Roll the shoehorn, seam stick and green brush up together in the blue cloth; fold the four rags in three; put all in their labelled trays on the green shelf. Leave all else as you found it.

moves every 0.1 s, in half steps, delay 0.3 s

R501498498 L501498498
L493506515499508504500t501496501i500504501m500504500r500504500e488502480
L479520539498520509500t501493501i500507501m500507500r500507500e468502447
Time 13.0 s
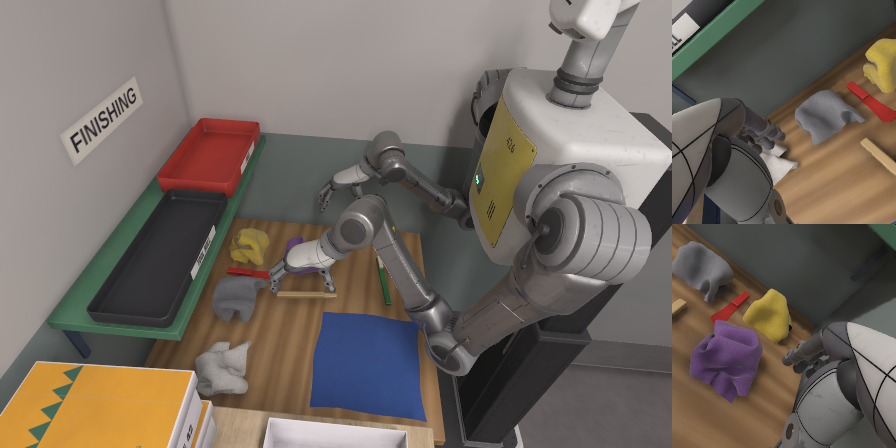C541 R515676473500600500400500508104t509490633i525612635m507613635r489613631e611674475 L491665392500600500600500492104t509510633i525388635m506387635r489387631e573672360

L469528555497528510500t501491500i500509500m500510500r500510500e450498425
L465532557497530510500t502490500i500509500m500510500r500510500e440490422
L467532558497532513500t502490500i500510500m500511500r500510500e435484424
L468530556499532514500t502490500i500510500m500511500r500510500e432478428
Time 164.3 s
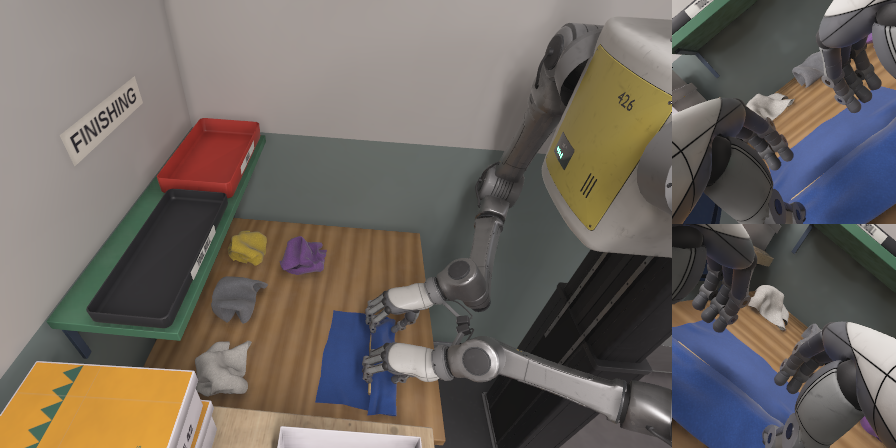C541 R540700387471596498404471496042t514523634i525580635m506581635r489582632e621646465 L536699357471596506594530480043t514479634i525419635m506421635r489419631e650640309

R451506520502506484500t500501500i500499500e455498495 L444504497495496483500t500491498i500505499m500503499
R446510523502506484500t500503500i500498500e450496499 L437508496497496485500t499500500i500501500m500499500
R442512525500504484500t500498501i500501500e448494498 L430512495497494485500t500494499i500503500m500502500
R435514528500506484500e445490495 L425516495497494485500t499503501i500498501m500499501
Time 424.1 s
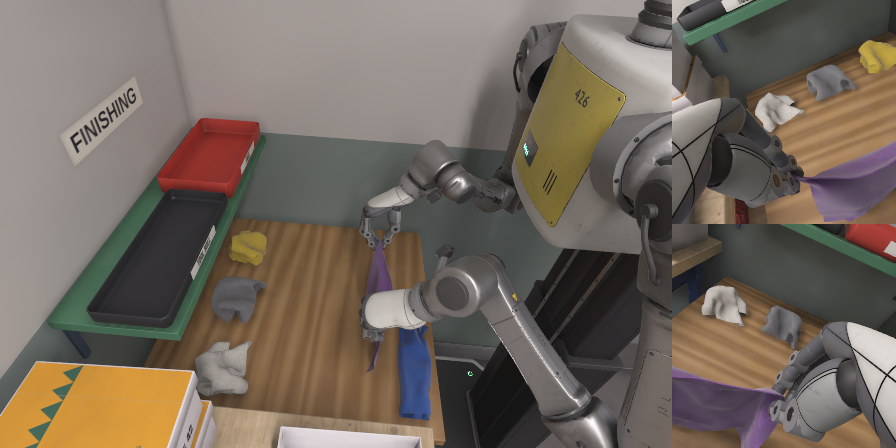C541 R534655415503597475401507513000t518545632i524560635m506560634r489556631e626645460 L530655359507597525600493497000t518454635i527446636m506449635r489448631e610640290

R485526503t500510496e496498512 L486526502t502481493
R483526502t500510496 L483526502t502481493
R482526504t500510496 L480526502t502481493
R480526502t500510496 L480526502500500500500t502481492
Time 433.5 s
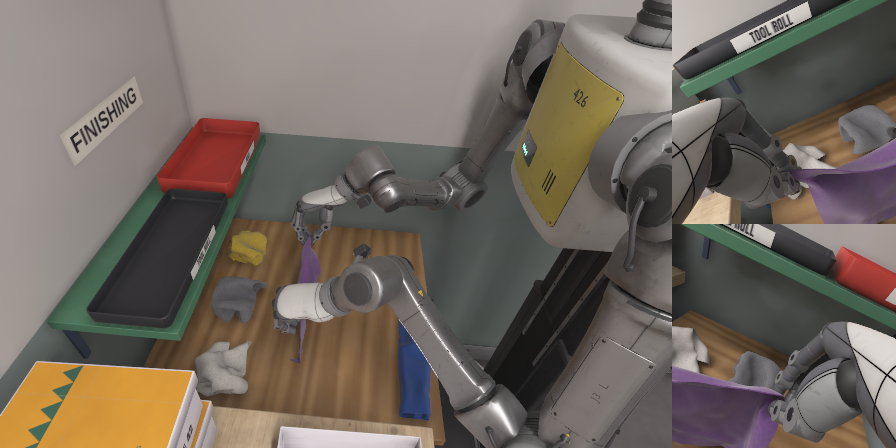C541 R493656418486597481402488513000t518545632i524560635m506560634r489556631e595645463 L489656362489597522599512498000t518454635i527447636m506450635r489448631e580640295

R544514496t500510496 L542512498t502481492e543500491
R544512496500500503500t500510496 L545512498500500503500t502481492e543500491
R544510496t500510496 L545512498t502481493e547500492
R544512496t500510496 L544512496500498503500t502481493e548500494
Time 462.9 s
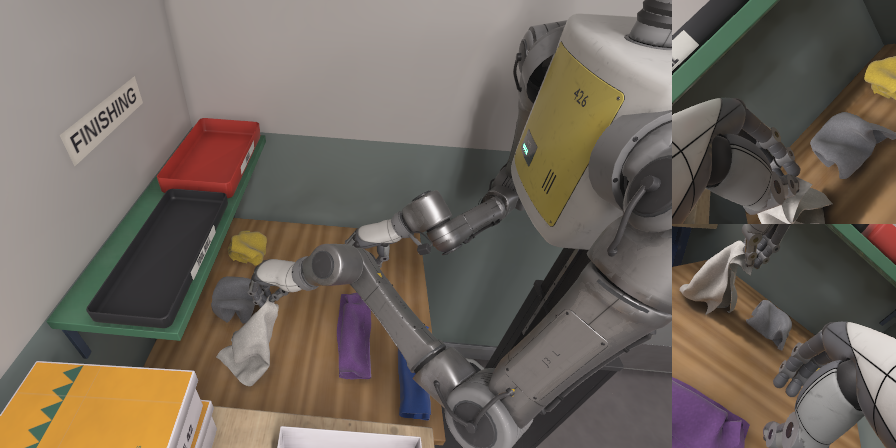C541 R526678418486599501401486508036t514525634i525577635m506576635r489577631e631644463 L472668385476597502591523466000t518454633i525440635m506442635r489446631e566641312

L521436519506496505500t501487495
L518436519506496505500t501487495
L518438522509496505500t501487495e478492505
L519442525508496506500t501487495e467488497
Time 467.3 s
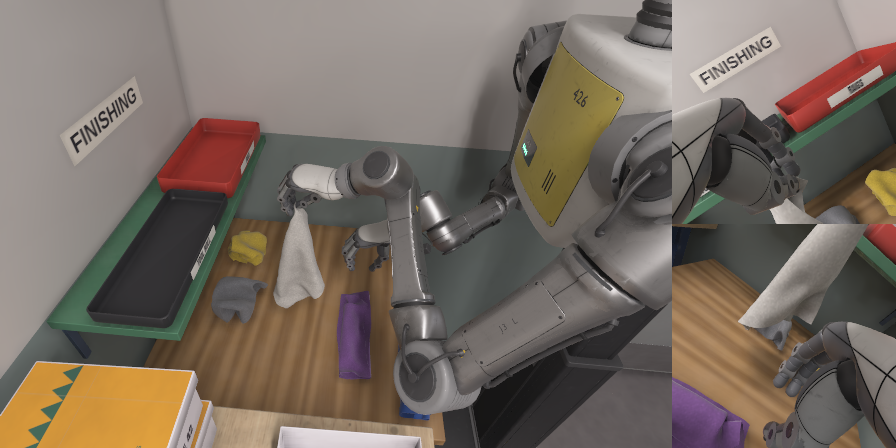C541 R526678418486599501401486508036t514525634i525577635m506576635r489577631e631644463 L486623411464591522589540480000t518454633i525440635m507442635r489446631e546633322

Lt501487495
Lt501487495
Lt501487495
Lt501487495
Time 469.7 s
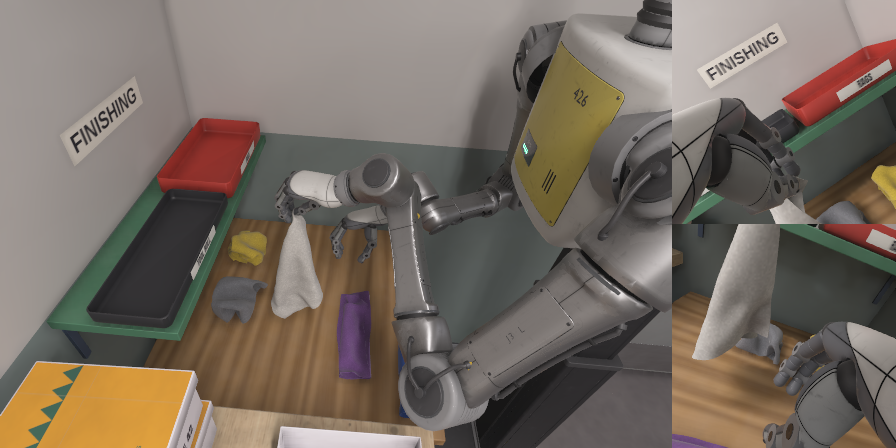C541 R518670420482595474404489525040t514523634i525579635m506578635r489579631e629644463 L485623405464591522589540480000t518454633i525440635m507442635r489446631e548633317

R479484504478510503500 L501498486t501487495
R479484504478510505500 L502498491t501487495
R479484501478510508500e495502496 Lt501487495
R477484500478508508500e490500513 Lt501487495
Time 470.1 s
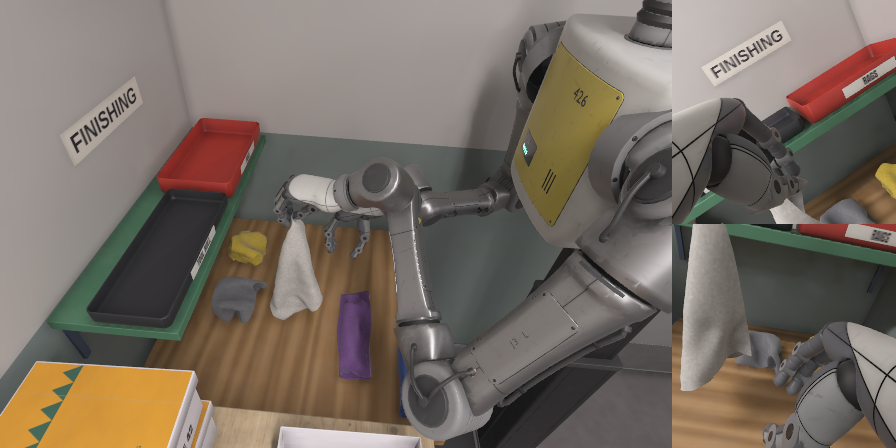C541 R513666420478589461406492533040t514523634i525579635m506578635r489579631e628645462 L485623401464591522589540480000t518454633i525440635m507442635r489446631e549633314

R474484497478508508500e485500519 Lt501487495
R474484495478508508500e488500506 Lt501487495
R475488493478508508500e493504489 Lt501487495
R478488493475510509500e496504482 Lt501487495
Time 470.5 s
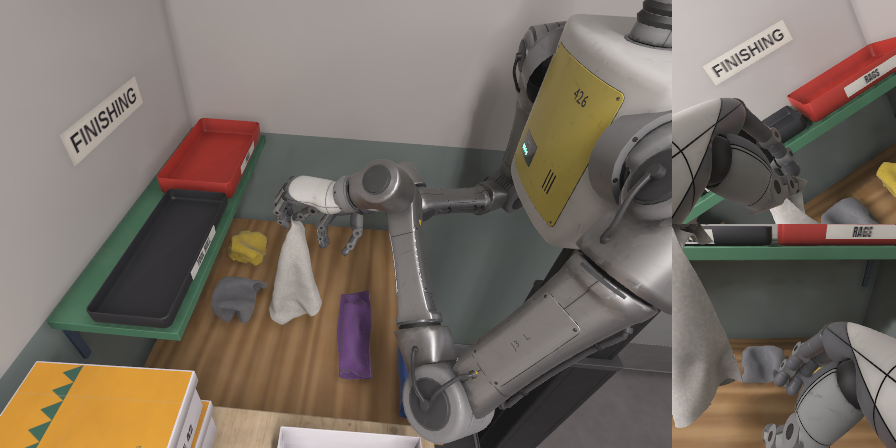C541 R507663420472581449409494541040t514523634i525579635m506578635r489579631e627645462 L485623401464591522590540480000t518454633i525440635m507442635r489446631e549633313

R479488491475510509500e495502493 Lt501487495
R482490494478508508500e494500501 Lt501487495
R485492496478508508500e498500496 Lt501487495
R490494497478508508500e505500494 Lt501487495
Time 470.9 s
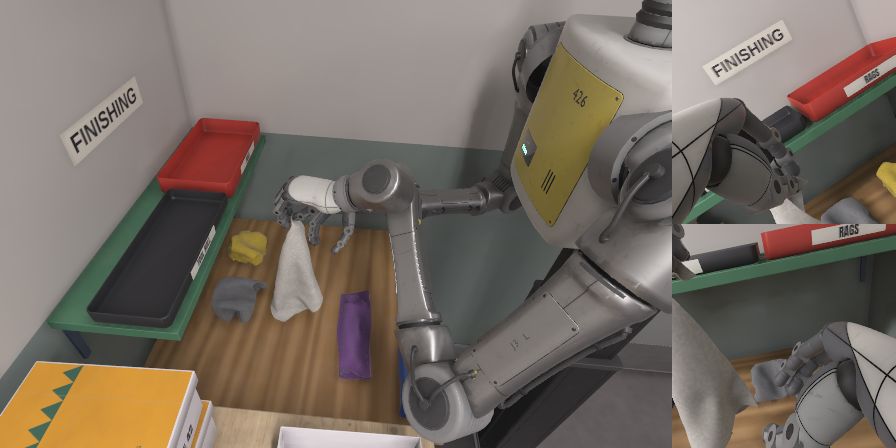C541 R501660418464569438412496547040t514523634i525579635m506578635r489579631e625646461 L485623401464591522590540480000t518454633i525440635m507442635r489446631e549633313

R495498496478508508500e507500498 Lt501487495
Lt501487495
R503500500496502502500 Lt501487495
Lt501487495
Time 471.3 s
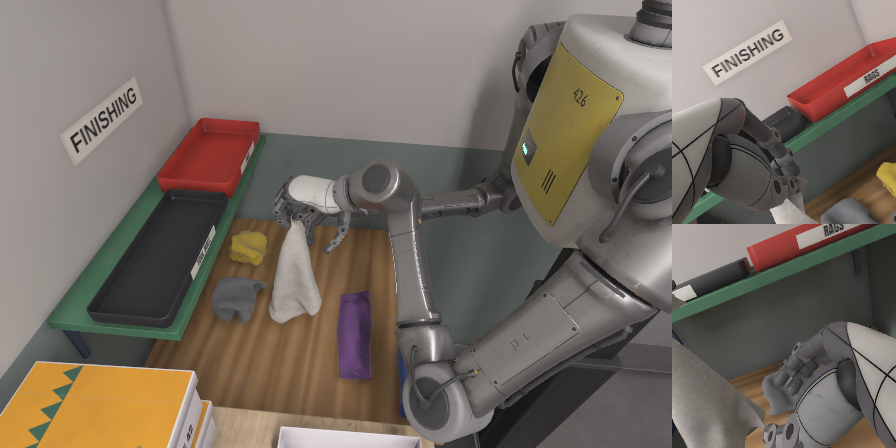C541 R497658417456557430415499552040t514523634i525579635m506578635r489579631e625645461 L485623401464591522590540480000t518454633i525440635m507442635r489446631e549633313

Lt501487495
R501498498 Lt501487495
Lt501487495
Lt501487495
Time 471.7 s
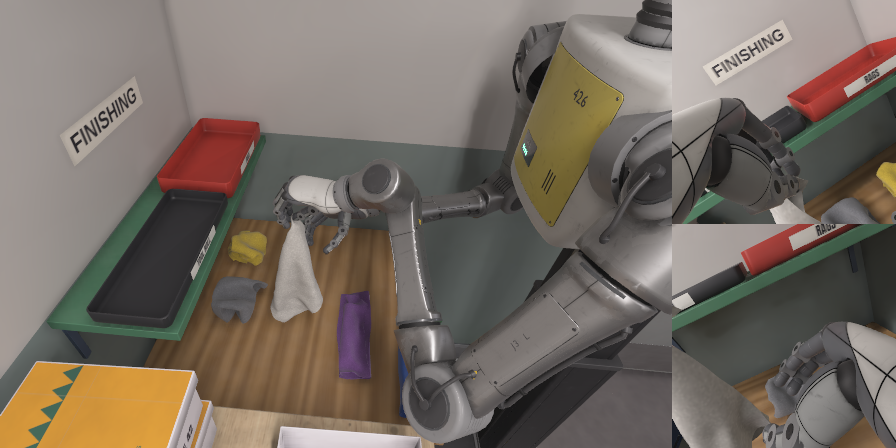C541 R497658417455553428416500554040t514523634i525579635m506578635r489579631e626645461 L485623401464591522590540480000t518454633i525440635m507442635r489446631e549633313

Lt501487495
Lt501487495
Lt501487495
Lt501487495
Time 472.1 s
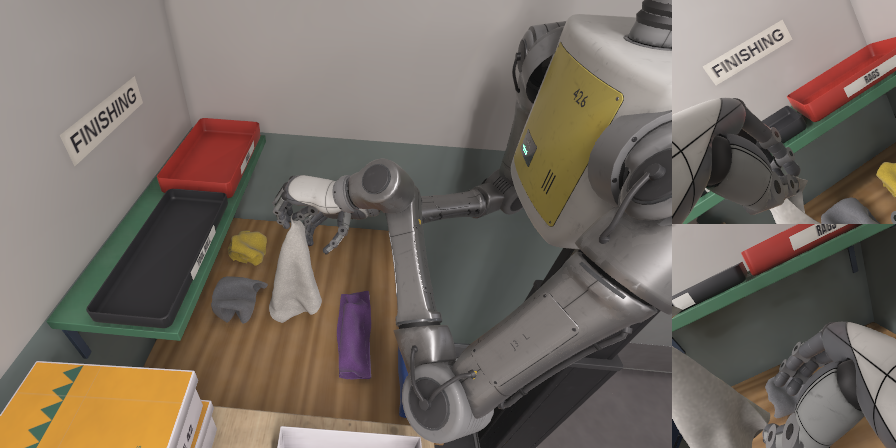C541 R497658417455553429416500554040t514523634i525579635m506578635r489579631e626646461 L485623401464591522590540480000t518454633i525440635m507442635r489446631e549633313

Lt501487495
Lt501487495
Lt501487495
Lt501487495
Lt501487495
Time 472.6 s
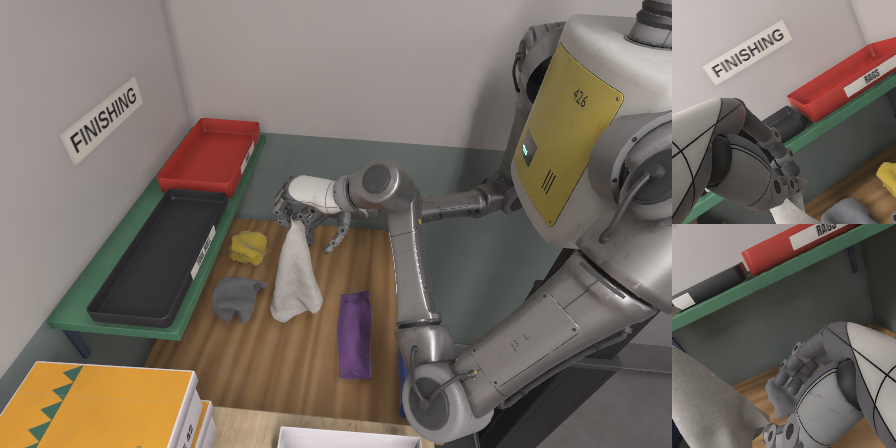C541 R497658417455553429416500554040t514523634i525579635m506578635r489579631e626646461 L485623401464591522590540480000t518454633i525440635m507442635r489446631e549633313

Lt501487495
Lt501487495
Lt501487495
Lt501487495
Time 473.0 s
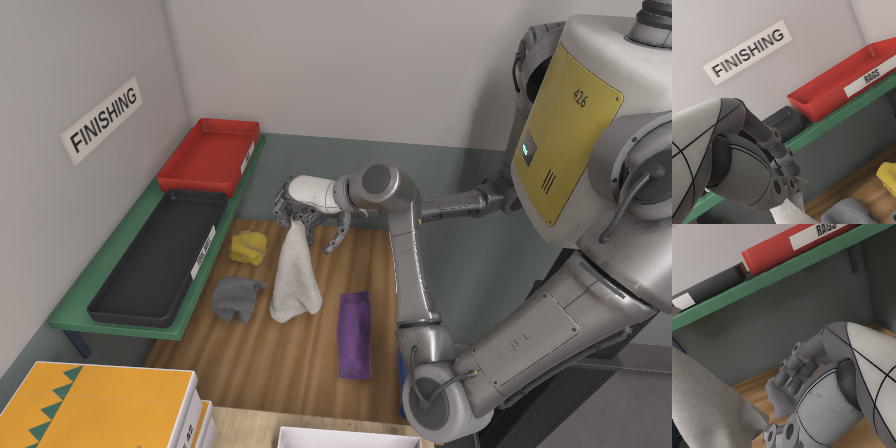C541 R497658417455553429416500554040t514523634i525579635m506578635r489579631e626646461 L485623401464591522590540480000t518454633i525440635m507442635r489446631e549633313

Lt501487495
Lt501487495
Lt501487495
Lt501487495
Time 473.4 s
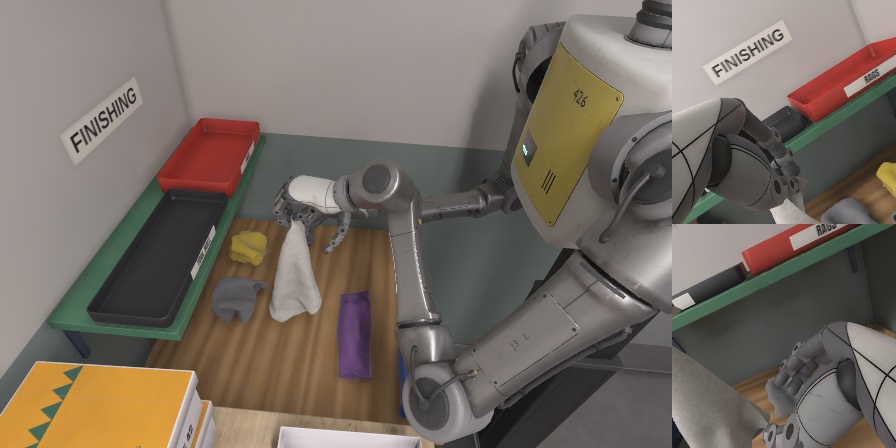C541 R497658417455553429416500554040t514523634i525579635m506578635r489579631e626646461 L485623401464591522590540480000t518454633i525440635m507442635r489446631e549633313

Lt501487495
Lt501487495
Lt501487495
Lt501487495
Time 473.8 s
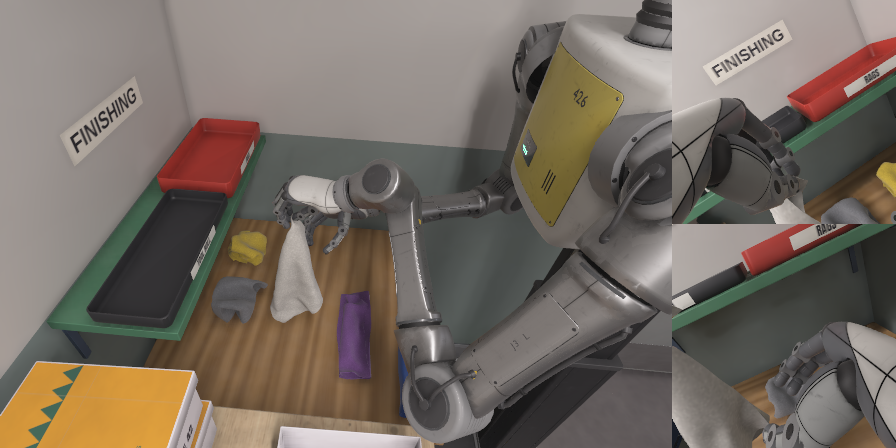C541 R497658417455553429416500554040t514523634i525579635m506578635r489579631e626646461 L485623401464591522590540480000t518454633i525440635m507442635r489446631e549633313

Lt501487495
Lt501487495
Lt501487495
Lt501487495
Lt501487495
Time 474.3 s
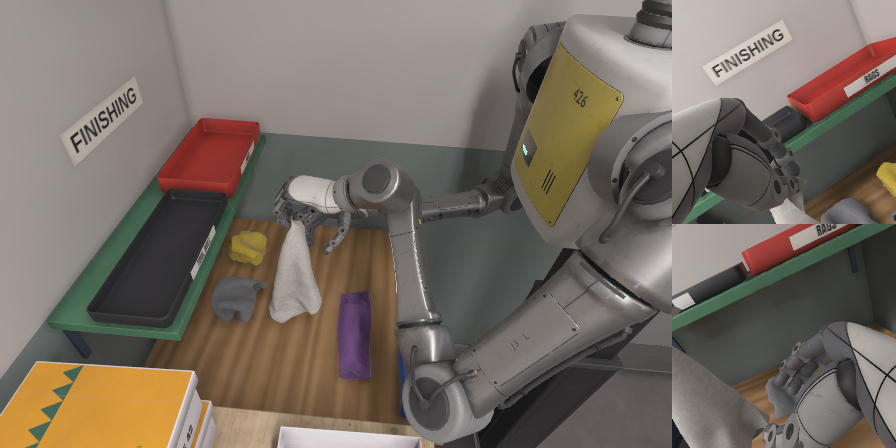C541 R497658417455553429416500554040t514523634i525579635m506578635r489579631e626646461 L485623401464591522590540480000t518454633i525440635m507442635r489446631e549633313

Lt501487495
Lt501487495
Lt501487495
Lt501487495
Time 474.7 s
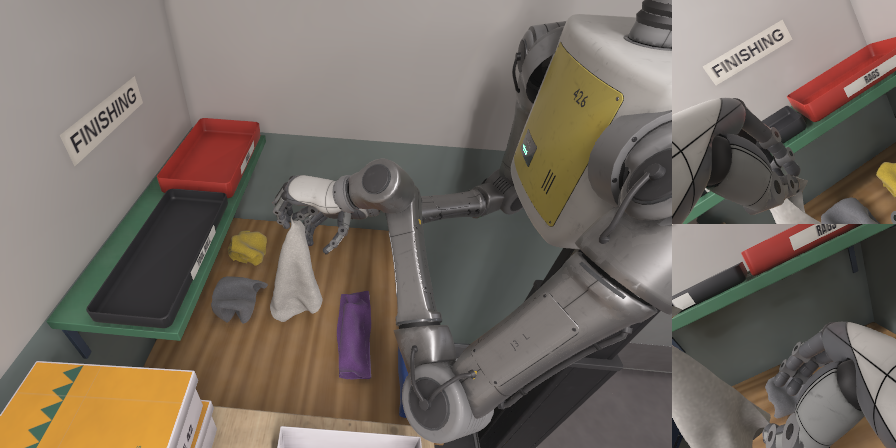C541 R497658417455553429416500554040t514523634i525579635m506578635r489579631e626646461 L485623401464591522590540480000t518454633i525440635m507442635r489446631e549633313

Lt501487495
Lt501487495
Lt501487495
Lt501487495
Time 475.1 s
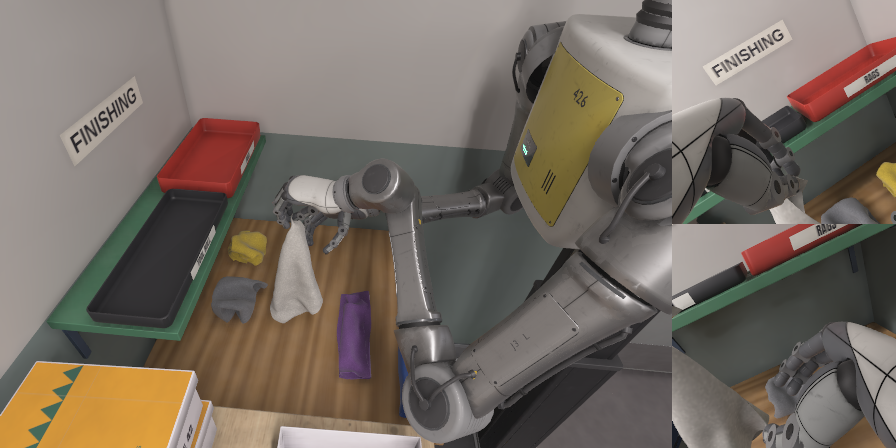C541 R497658417455553429416500554040t514523634i525579635m506578635r489579631e626646461 L485623401464591522590540480000t518454633i525440635m507442635r489446631e549633313

Lt501487495
Lt501487495
Lt501487495
Lt501487495
Lt501487495
Lt501487495
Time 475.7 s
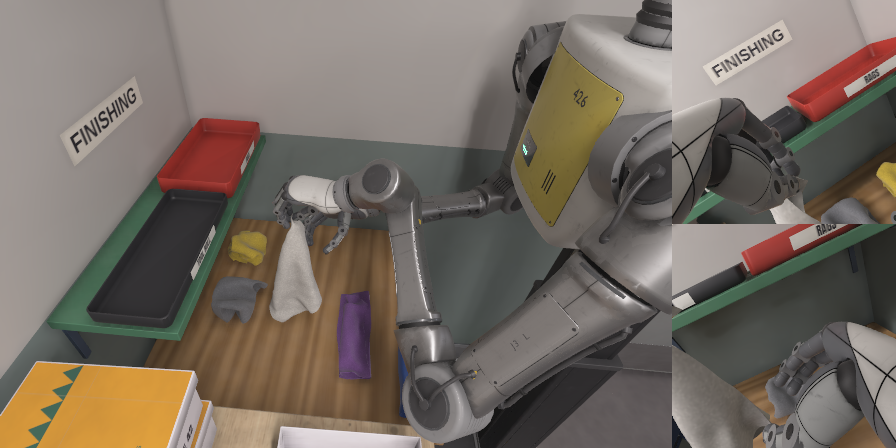C541 R497658417455553429416500554040t514523634i525579635m506578635r489579631e626646461 L485623401464591522590540480000t518454633i525440635m507442635r489446631e549633313

Lt501487495
R501502496t500502500i500498500m500498500r500498500e495500503 Lt501487495
R495510483t500503500i500499500m500499500e486502502 Lt501487495
R488518473t500499500i500501500m500500501r500499500e479502501 Lt501487495
R485520470t500501500i500499500m500500501r500499500e474502500 Lt501487495
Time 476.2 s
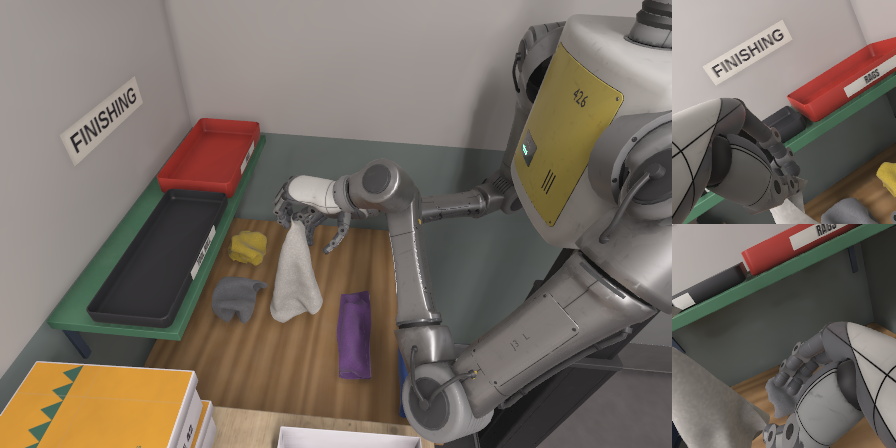C541 R497658417455553429416500554040t514523634i525579635m506578635r489579631e626646461 L485623401464591522590540480000t518454633i525440635m507442635r489446631e549633313

R488518473t500507499i500496499m500498499e477502500 Lt501487495
R492514478t500501500i500499500m500499499e483504492 Lt501487495
R493512479t500498501r500501500e488504483 Lt501487495
R494510482t499497501i500501501r500501500e491504483 Lt501487495
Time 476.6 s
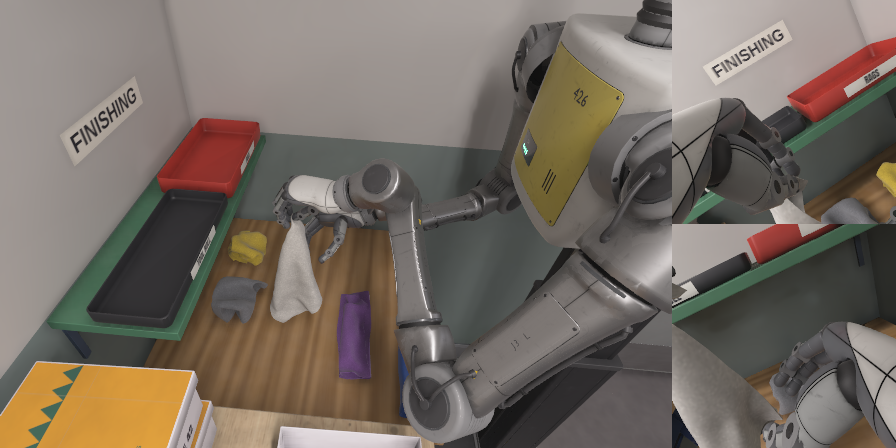C541 R495662412455553429416500554037t514524634i525577635m506578636r489577631e623646461 L485623401464591522590540480000t518454633i525440635m507442635r489446631e549633313

R496508486 Lt501487495
R498506493 Lt501487495
R500502497r500499500 Lt501487495
Lt501487495
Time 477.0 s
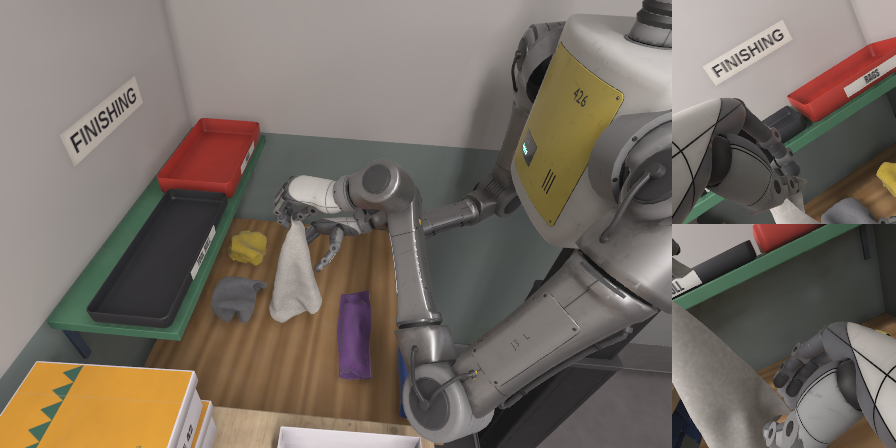C541 R493665408455553429416500554036t514525634i525577635m506577635r489578631e620646458 L485623401464591522590540480000t518454633i525440635m507442635r489446631e549633313

R501498498 Lt501487495
Lt501487495
Lt501487495
Lt501487495
Lt501487495
Rt500503500i500497500m500499501r500498500 Lt501487495
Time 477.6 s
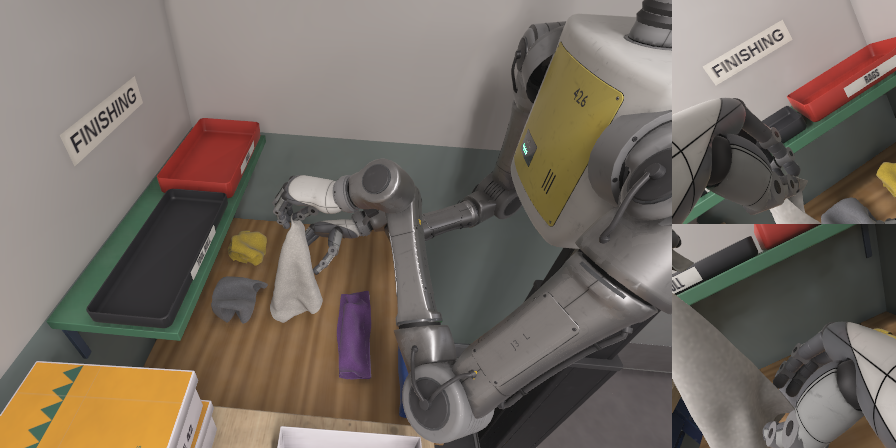C541 R492665407455553429416500554036t514525634i525577636m506577635r489577631e620647457 L485623401464591522590540480000t518454633i525440635m507442635r489446631e549633313

Rt501505500i500494500m500496501r500495500 Lt501487495
Rt501505500i500494500m500495500 Lt501487495
Rt501505500i500494500m500494500r500495500 Lt501487495
Rt501504500i500494500m500494500r500495500 Lt501487495
Rt501504500i500494500m500495500r500495500 Lt501487495
Rt501504500i500494500m500494500r500495500 Lt501487495
Rt501504500i500494500m500494500r500495500 Lt501487495
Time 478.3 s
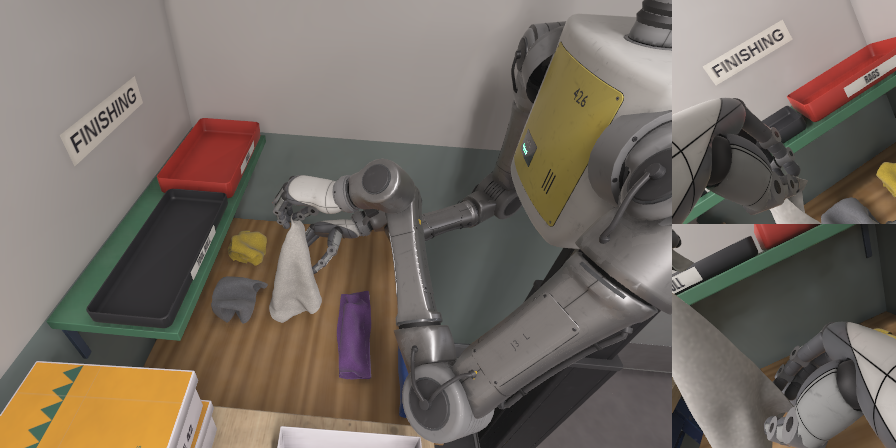C541 R492665407455553429416500554026t515530634i525571636m506572635r489572631e620647457 L485623401464591522590540480000t518454633i525440635m507442635r489446631e549633313

Rt501504500i500493500m500494500r500495500 Lt501487495
Rt501504500i500493499m500494499r500495500 Lt501487495
Rt501504500m500494499r500495500 Lt501487495
Rt501504500m500495500r500495500 Lt501487495
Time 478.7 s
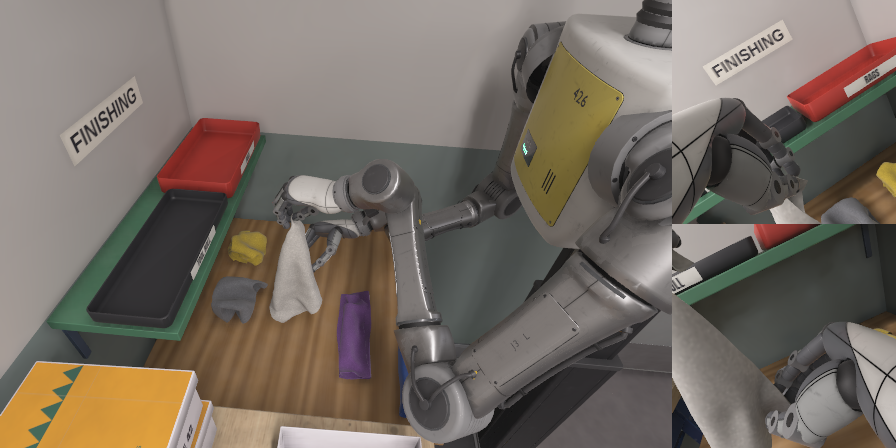C541 R492665407455553429416500554011t516536634i525562636m506564636r489565631e620647457 L485623401464591522590540480000t518454633i525440635m507442635r489446631e549633313

Rt501504500i500498500m500496500r500495500 Lt501487495
Rt501504500i500496500m500495500r500495500 Lt501487495
Rt501505500m500495500r500495500 Lt501487495
Rt501506500i499496499r500496500 Lt501487495
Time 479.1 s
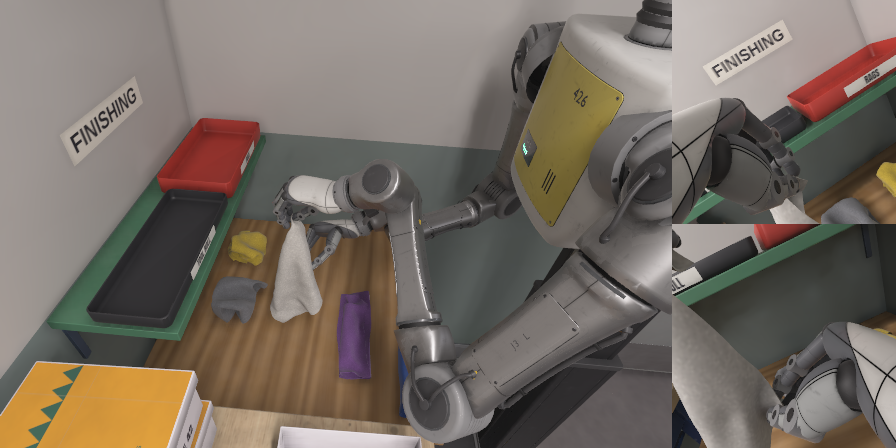C541 R492665407455553429416500554000t517540634i525556635m506557635r489559631e620647457 L485623401464591522590540480000t518454633i525440635m507442635r489446631e549633313

Rt501505499i499498499m500498499 Lt501487495
Rt502513496i498493497m500494497 Lt501487495
Rt502519493i497490496m499492496 Lt501487495
Rt503523492i497489496m499491496 Lt501487495
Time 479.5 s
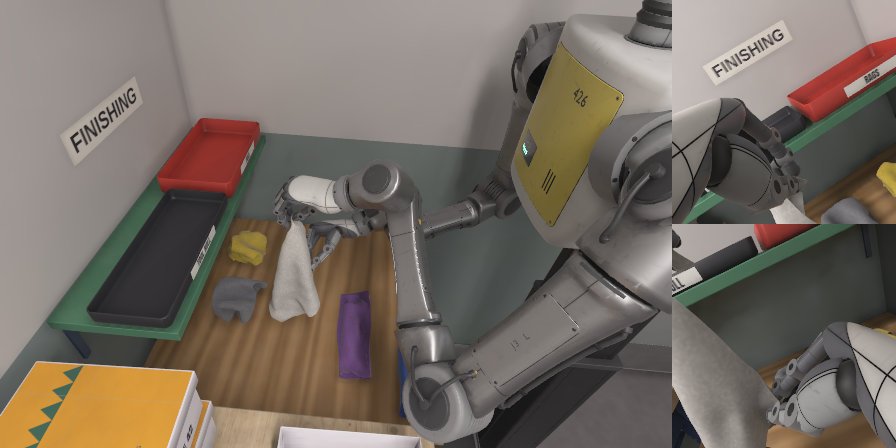C541 R492665407455553429416500554000t517541636i526554636m507554637r489553632e620647457 L485623401464591522590540480000t518454633i525440635m507442635r489446631e549633313

Rt503523492 Lt501487495
Rt503522492 Lt501487495
Rt502521492 Lt501487495
Rt502521492 Lt501487495
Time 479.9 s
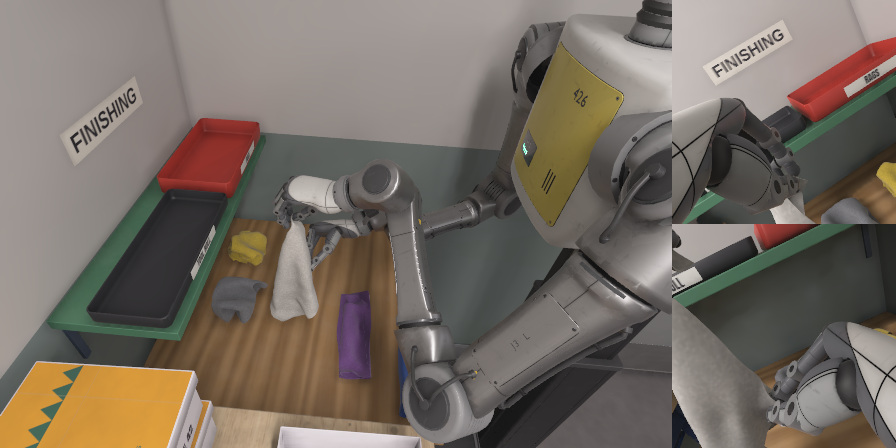C541 R492665407455553429416500554000t517541636i525552635m507553636r489552631e620647457 L485623401464591522590540480000t518454633i525440635m507442635r489446631e549633313

Rt502521492 Lt501487495
Rt502521492 Lt501487495
Rt502521492 Lt501487495
Rt502521492 Lt501487495
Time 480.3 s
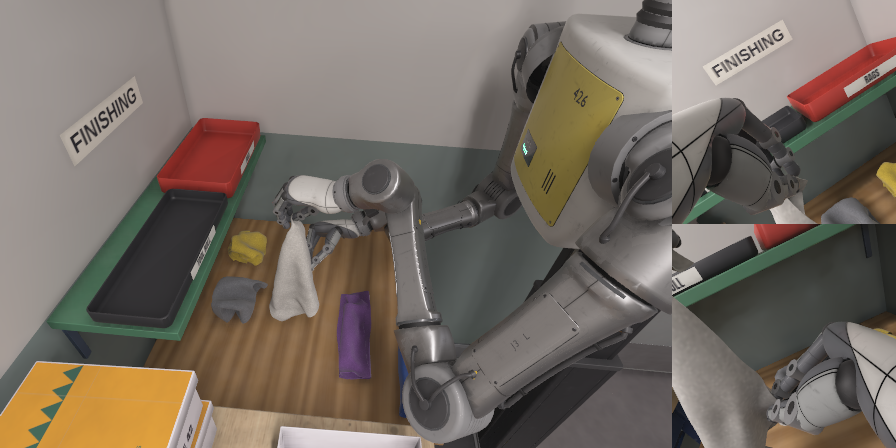C541 R492665407455553429416500554000t517542635i525553635m507553636r489552631e620647457 L485623401464591522590540480000t518454633i525440635m507442635r489446631e549633313

Rt502521492 Lt501487495
Rt502521492 Lt501487495
R500498500504500501500t502521492 L502500491t501487495
R500496500510496500500t502521492e482500519 L499504479501498498500t501487495
R497494500516494500500t502521492e474498533 L495508468502496497500t501487495
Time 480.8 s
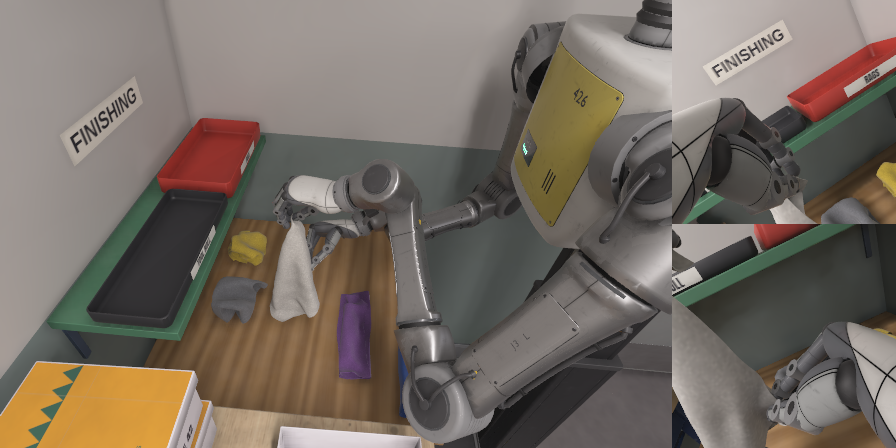C541 R492665407455553429416500554000t517542635i525553635m507553636r489552631e620647457 L485623401464591522590540480000t518454633i525440635m507442635r489446631e549633313

R496494502518494499500t502521492 L494510465502494497500t501487495
R494492501520494500500t502521492 L496512463501494498500t501487495e514500470
R496492502520494500500t502521492 L496514463501494498500t501487495e513500467
R496492502518494499500t502521492 L496514463501496498500t501487495
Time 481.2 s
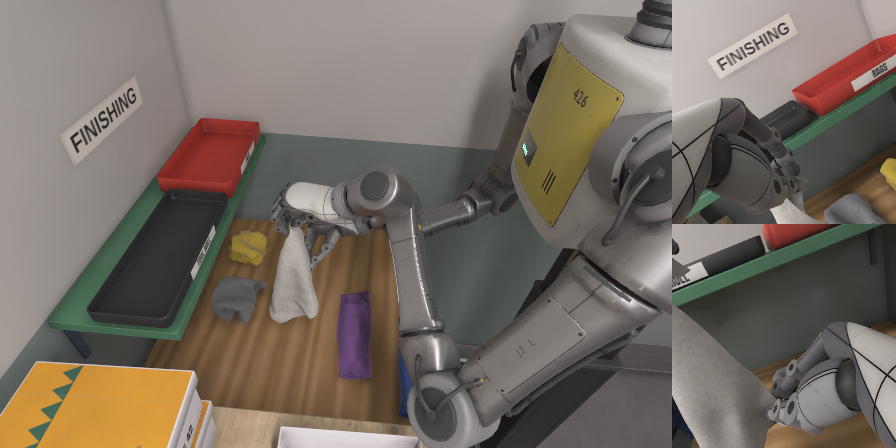C541 R492665407456559432414496551000t517542635i525553635m507553636r489552631e617647460 L484624396465591522590539482000t518454633i525440635m507442635r489446631e550633310

R495492503518496499500t502521492 L497516462501496498500t501487495
R493488505518496499500t502521492 L497516462502494497500t501487495
R495486503518494499500t502521492e465494528 L497518462502494497500t501487495
R495486503520494498500t502521492 L497520462501494498500t501487495
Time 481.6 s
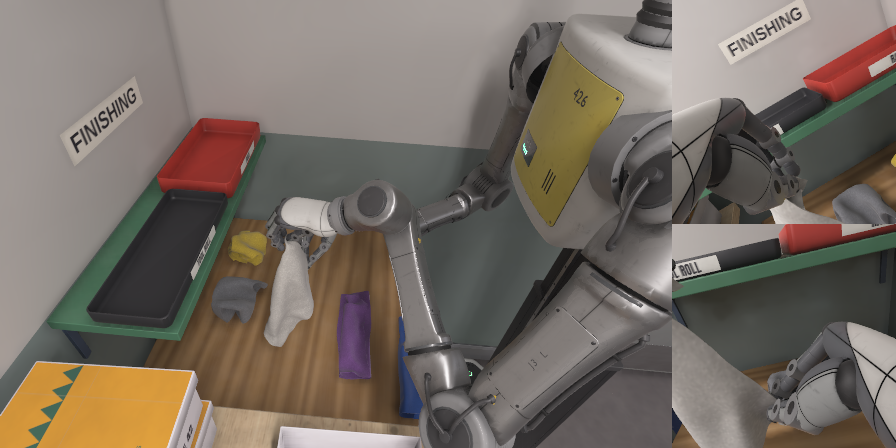C541 R490664408459568439412489547000t517543635i525553635m507552636r489552631e612646464 L483627388466591522592538486000t518454633i525440635m507442635r489446631e553633304

R493484505520494500500t502521492 L497520462501496498500t501487495
R494482501518494499500t502521492 L499522463500496497500t501487495
R496480499518494499500t502521492 L499524466501494498500t501487495
R494480498518494499500t502521492 L498526468501494498500t501487495e520498475
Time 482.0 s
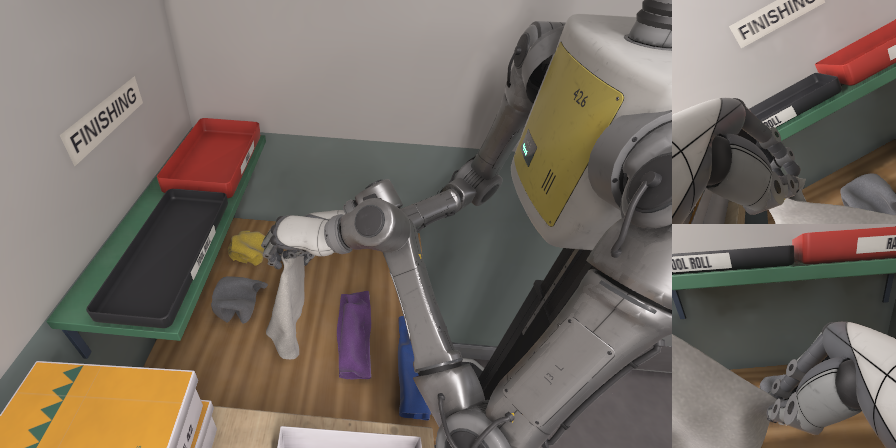C541 R489662409462576448411484542000t517543635i525553635m507552636r489552631e606645469 L482632381467592522593536490000t518454633i525440635m507442635r489446631e558634298

R492480497520494500500t502521492 L499526469502496497500t501487495
R491478495520494500500t502521492 L498528470502496497500t501487495
R494478495518494499500t502521492 L498528470501494498500t501487495
R493478492518494499500t502521492 L499528472500494497500t501487495
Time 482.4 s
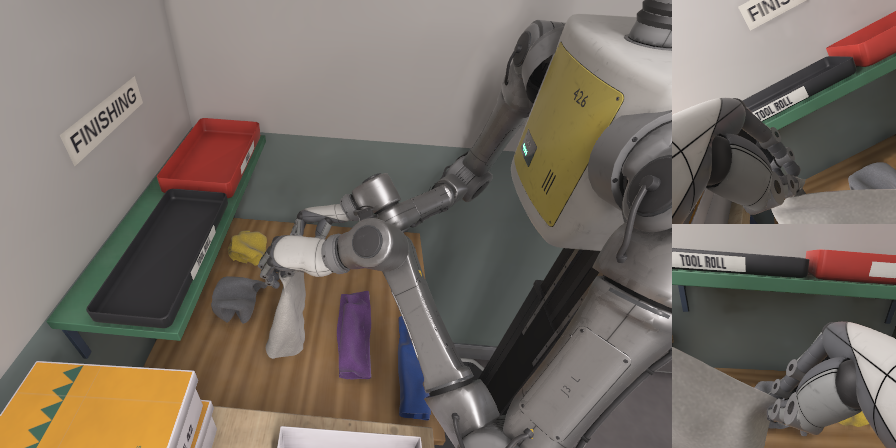C541 R487659410464583457409478535000t517543635i525553635m507552636r489552631e600644471 L481637374468592522594534494000t518454633i525440635m507442635r489446631e563634292

R492478491520494498500t502521492 L498528473500496497500t501487495
R490478490520494498500t502521492 L498528473502496497500t501487495
R490478487518494499500t502521492e453490498 L498528470502494497500t501487495
R493482487518494499500t502521492e458490498 L499524476501494498500t501487495
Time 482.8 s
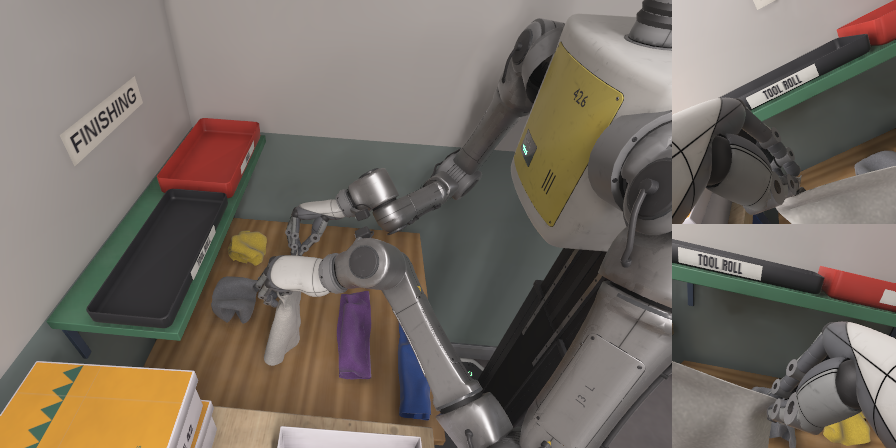C541 R485655408465588468408474528000t517543635i525553635m507552636r489552631e593643472 L480643368469593522595532497000t518454633i525440635m507442635r489446631e568634288

R495486491518494499500t502521492e464490497 L499518482501496498500t501487495
R499490494514496501500t502521492e474494497 L501510488501496498500t501487495
R500494500507498501500t502521492 Lt501487495
Rt502521492 Lt501487495
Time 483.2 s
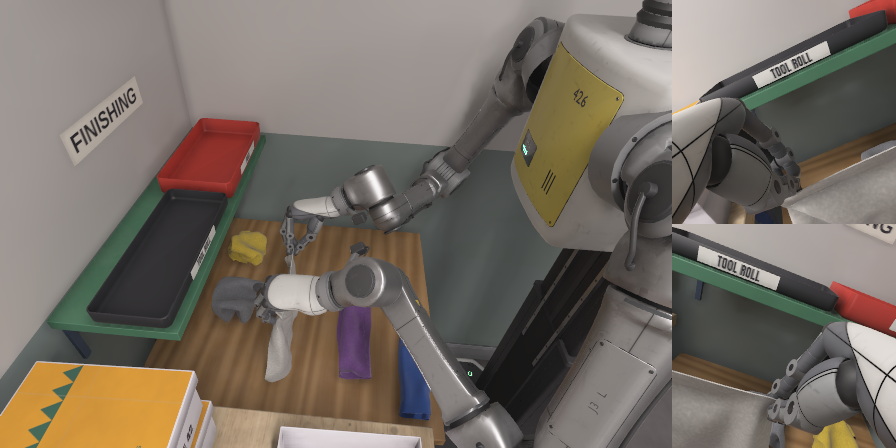C541 R483651406468592479406472520000t517543635i525553635m507552636r489552631e584641471 L479649363470593522595530501000t518454633i525440635m506442635r489446631e573634286

Rt502521492 Lt501487495
Rt502521492 Lt501487495
Rt502521492 Lt501487495
Rt502521492 Lt501487495
